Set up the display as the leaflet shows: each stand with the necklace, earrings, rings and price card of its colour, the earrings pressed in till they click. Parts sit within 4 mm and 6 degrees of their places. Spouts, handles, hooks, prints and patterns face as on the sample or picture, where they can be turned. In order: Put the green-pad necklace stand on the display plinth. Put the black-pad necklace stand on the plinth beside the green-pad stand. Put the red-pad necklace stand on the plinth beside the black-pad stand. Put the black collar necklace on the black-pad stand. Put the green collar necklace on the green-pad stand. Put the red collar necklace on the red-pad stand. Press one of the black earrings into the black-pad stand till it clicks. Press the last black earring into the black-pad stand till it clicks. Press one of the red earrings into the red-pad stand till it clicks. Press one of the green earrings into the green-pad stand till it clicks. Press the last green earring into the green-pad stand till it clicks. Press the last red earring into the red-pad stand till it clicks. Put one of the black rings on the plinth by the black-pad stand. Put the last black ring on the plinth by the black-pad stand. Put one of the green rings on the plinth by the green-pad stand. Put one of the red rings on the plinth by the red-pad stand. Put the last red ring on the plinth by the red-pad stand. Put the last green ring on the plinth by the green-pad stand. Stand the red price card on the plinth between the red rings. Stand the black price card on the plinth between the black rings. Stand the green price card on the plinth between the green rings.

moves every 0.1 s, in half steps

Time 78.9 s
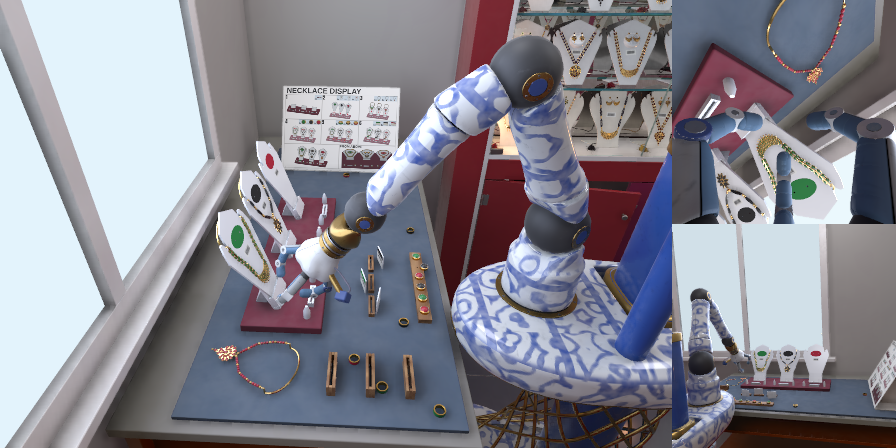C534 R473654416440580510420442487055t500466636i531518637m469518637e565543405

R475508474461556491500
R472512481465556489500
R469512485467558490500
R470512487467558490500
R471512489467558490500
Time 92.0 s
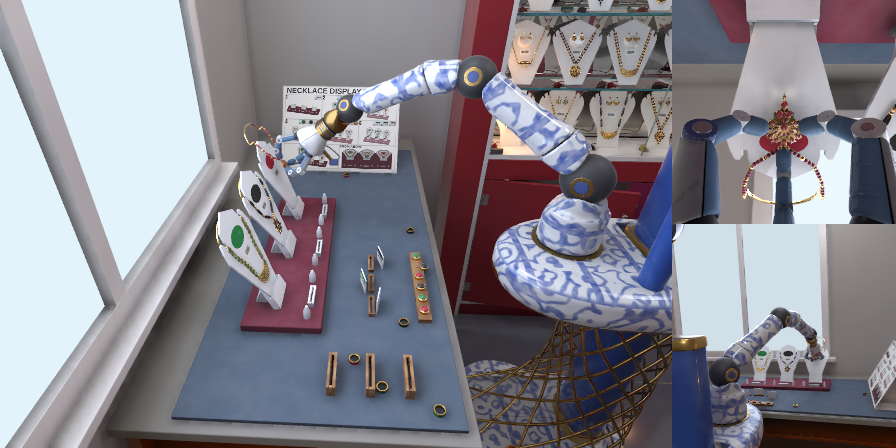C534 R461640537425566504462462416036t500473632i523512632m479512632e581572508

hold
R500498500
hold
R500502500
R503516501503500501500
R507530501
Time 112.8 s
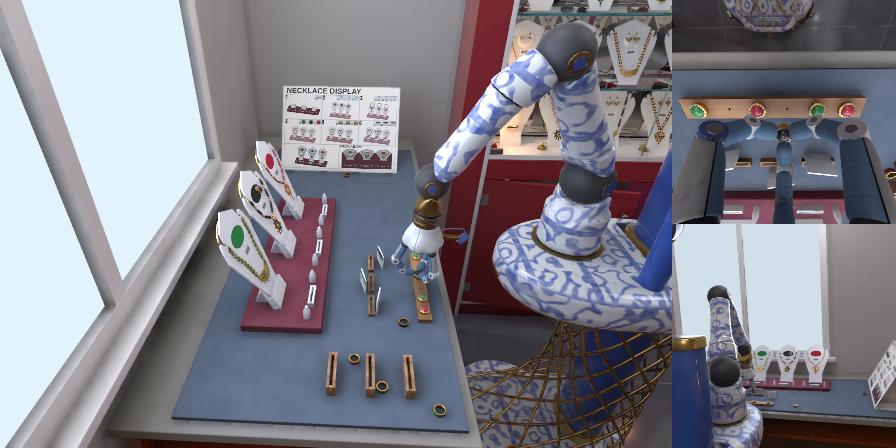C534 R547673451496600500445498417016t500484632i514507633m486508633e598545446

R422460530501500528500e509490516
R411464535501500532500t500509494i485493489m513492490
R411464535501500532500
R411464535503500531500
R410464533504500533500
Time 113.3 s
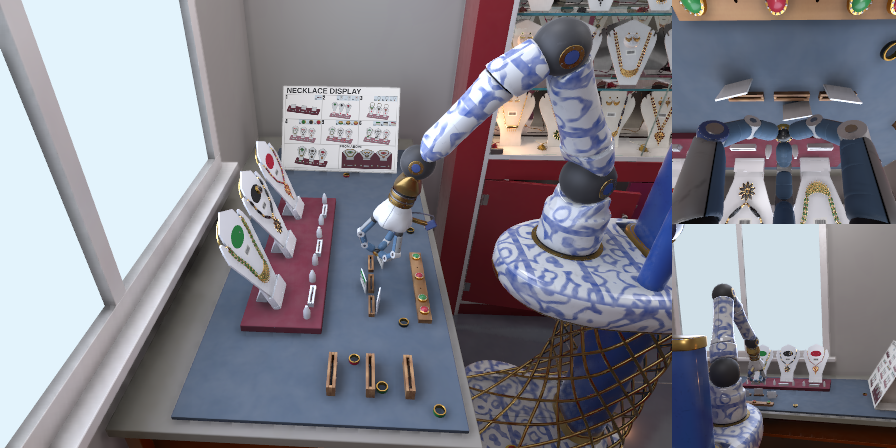C534 R521662461467594502448483416016t500484632i514507633m486508633e598544451

R410464533502500534500
R411464535501500532500
R411464535503500531500
R408464534504500533500
R410466533502500534500
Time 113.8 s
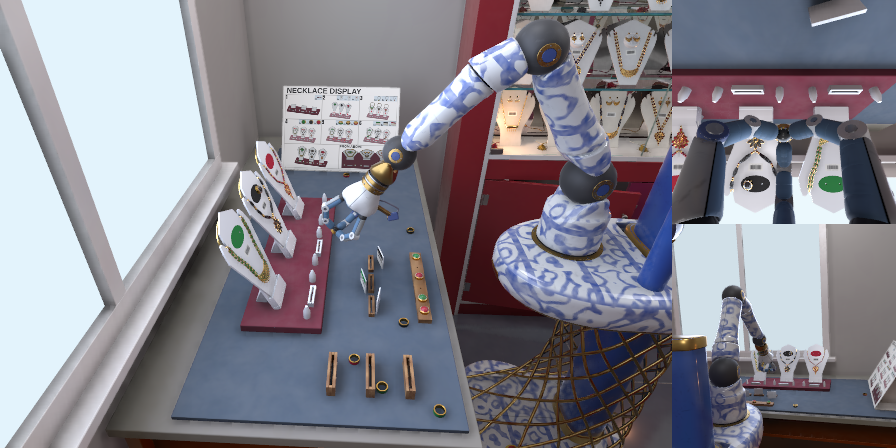C534 R495652470441581504455471416016t500484632i514507633m486508633e593546460

R411466535502500534500
R409464536502500534500
R408464534501498532500
R408466534501498532500
R410466533502500534500
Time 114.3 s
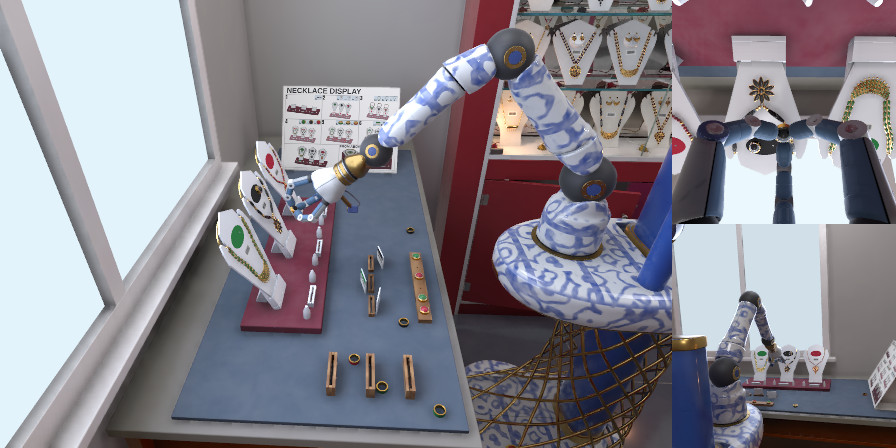C534 R470642479421561505465460415016t500484632i514507633m486508633e585552476

R413468530502500534500e467544565
R423472528500498530500
R441476524500500524500
R460484513501500517500
R480492504
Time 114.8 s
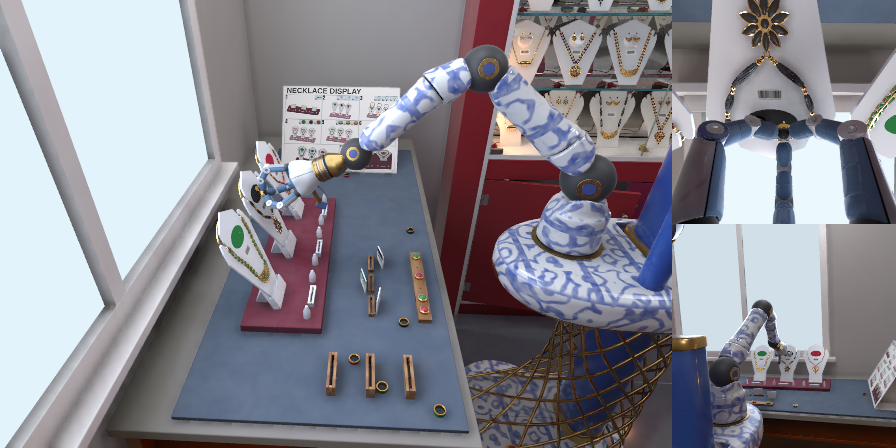C534 R454635485410543505474455415016t500484632i514507633m486508633e578562487

hold
R500500500
hold
hold
R498500501
R493502499
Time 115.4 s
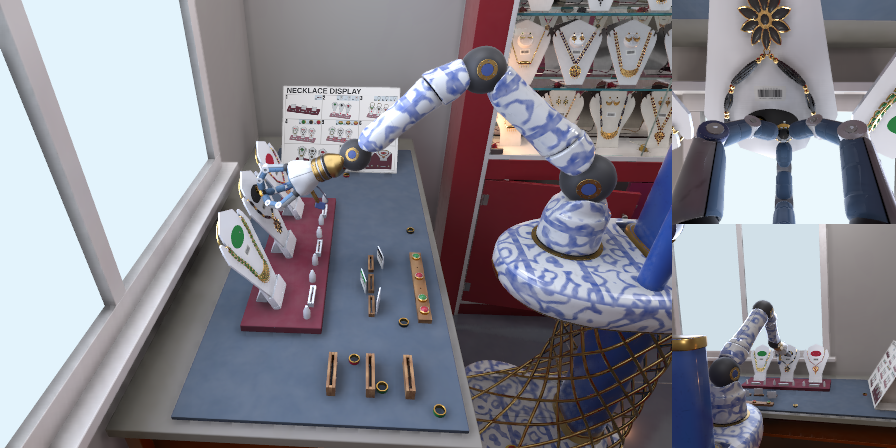C534 R453635485410542505474455415016t500484632i514507633m486508633e578563488

R488504497
R488504497
R491504500i484494489m513491490
R492504501
R495504502
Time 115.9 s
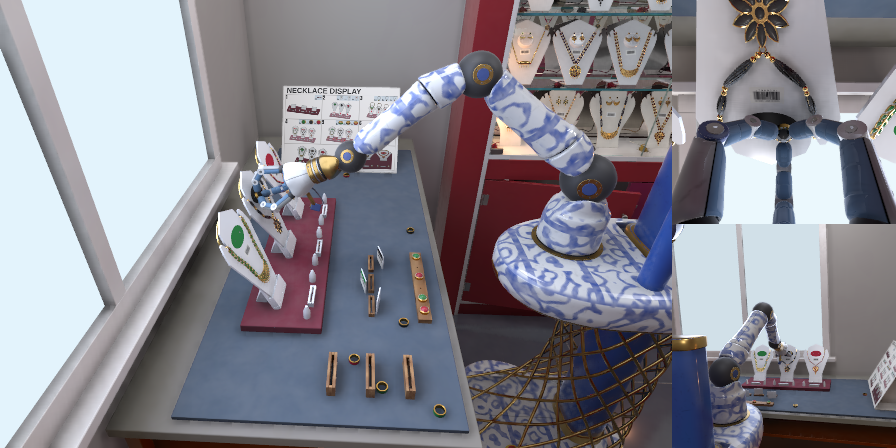C534 R450636485410542505474455415016t500484632i514507633m486508633e575565487

R496502502
hold
hold
R496502500
R489504500
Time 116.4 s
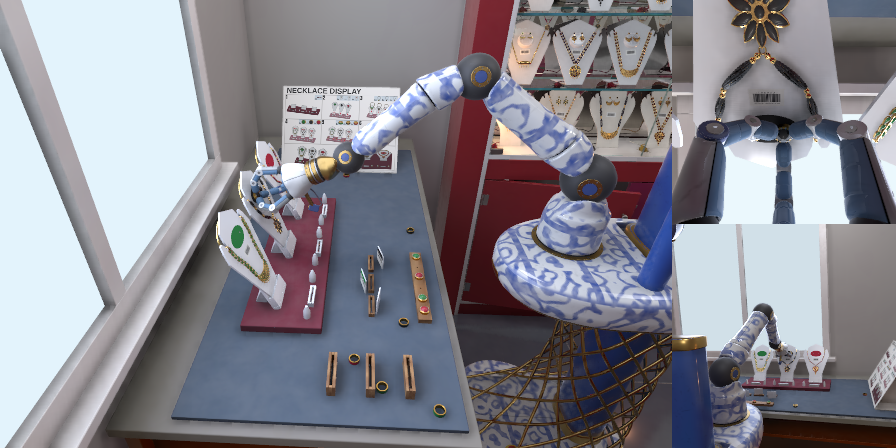C534 R449637485410542505474455415016t500484632i514507633m486508633e575566487

hold
hold
R500498500
R504496498
R504496498
hold
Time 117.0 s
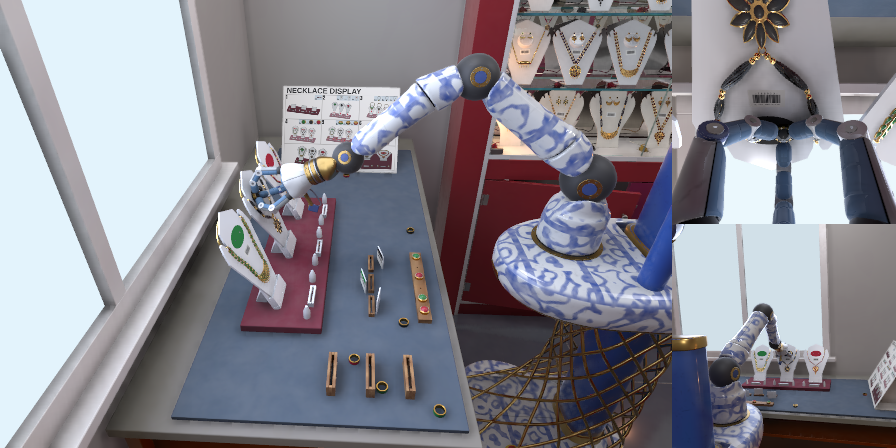C534 R449637485410542505474455415016t500484633i514507633m486508633e575566487

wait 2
R500500500t500505497i492497495m507495495
Rt500500501i499500500m501500500
Rt500499500i501500500m499500500
Rt500498500i502501500m498501500
Rt500497499i503502500m497502500
R500500500t500495500i505503500m496503500
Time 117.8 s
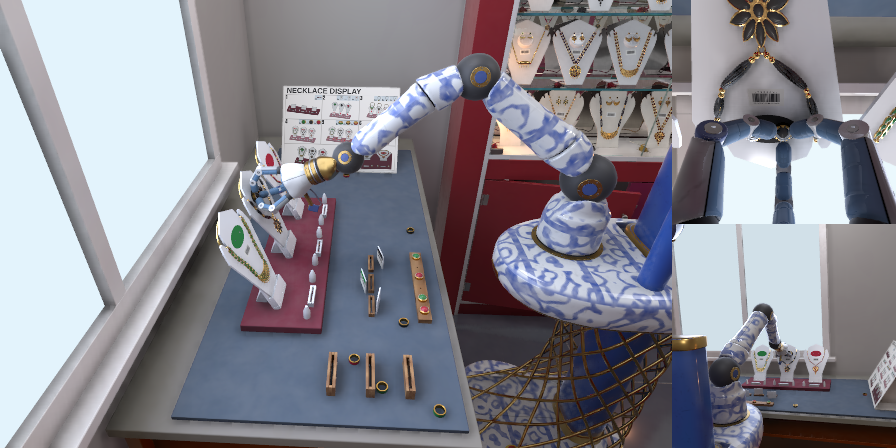C534 R449637485409542505474455415020t500482633i515508633m484509633e575566487

Rt500497500
R504498500i502502500
R523490498t500497500i503503500m497502500
R544484496500500496500
R568492492500500489500
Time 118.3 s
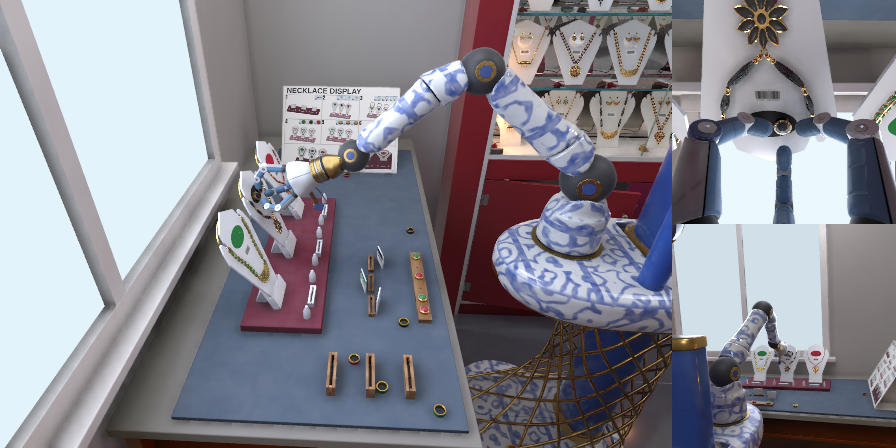C534 R454635485410543505474455415031t500477633i520512633m480512633e578562487

R583506485498500481500
R591522479497502473500
R593530474496502467500
R593534474497500464500
R594536476497500464500
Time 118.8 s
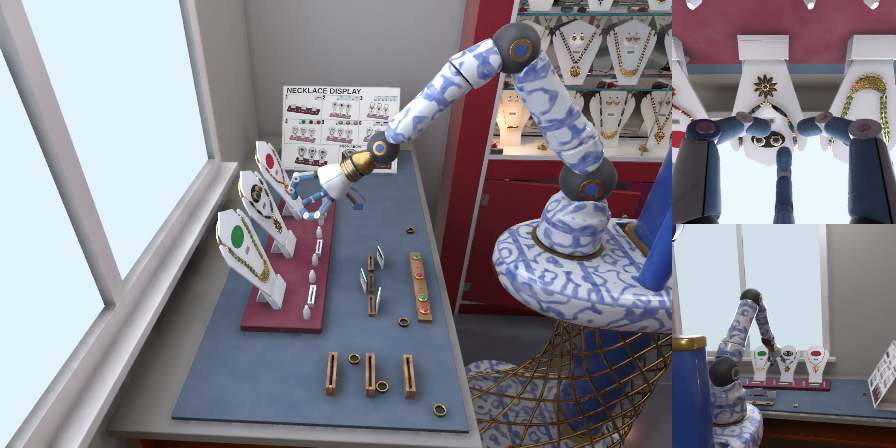C534 R478641479423563504463461415032t500476633i521512633m479512633e589549477

R594538476497500464500
R593538474497500464500
R593536474497500464500
R593536474497502464500e523488438
R593538474499502463500e521492443
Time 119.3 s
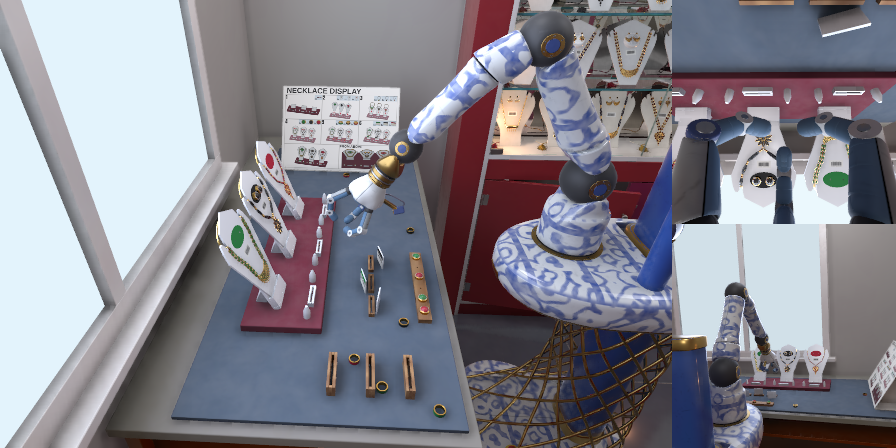C534 R504652472446584503453472416032t500476633i521512633m479512633e597543463

R593538472499500463500e516494456
R594538476497500464500e511496467
R594538476497500464500
R593538474497500464500
R591538473497500464500
